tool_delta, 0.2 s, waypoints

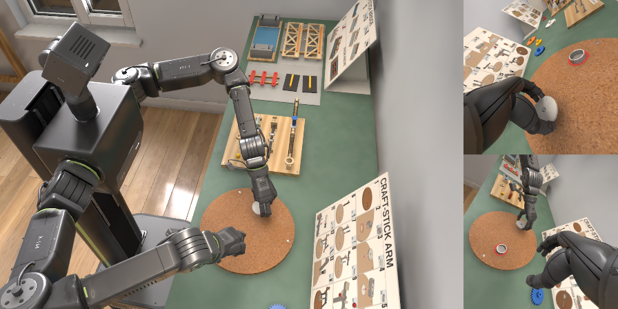R -52 817 375, 0 100 0, 71 0 70, 47, tips 13 10 104, 20 69 106, 5 69 105, -9 34 55, -18 33 50. L 42 980 596, 0 100 -1, -35 1 94, 46, tips 13 -8 105, 20 -67 105, 5 -68 105, -9 -36 47, -18 -35 43. Base. Camera 1014, -4 77 64, 100 5 0

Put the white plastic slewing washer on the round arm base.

R500500500500500500501t500500500i500500500r500500500l500500500 L500500508500500500486t501481498i499509498m500510497r500501500l500500500 B500500500
